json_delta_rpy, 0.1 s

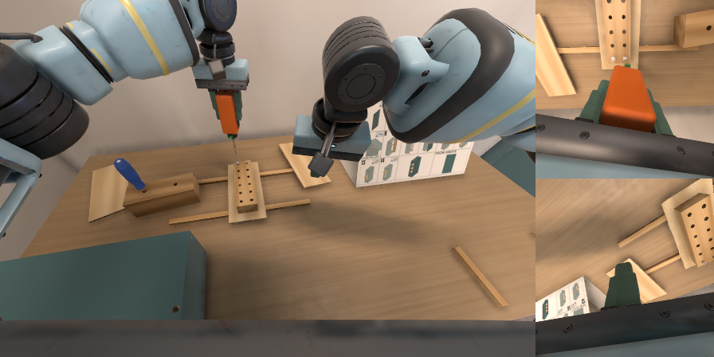R 462 -101 217, 16 -2 -99, 17 99 0, 0. L 637 101 244, 0 0 -100, 8 100 1, 42. Base. Head 0 50. Camera 208 0 494, 64 0 -77, 0 -100 0

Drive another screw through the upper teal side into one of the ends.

{"left": {"position": {"x": 0.0, "y": 1.0, "z": -1.0}, "grip": 0.29}}
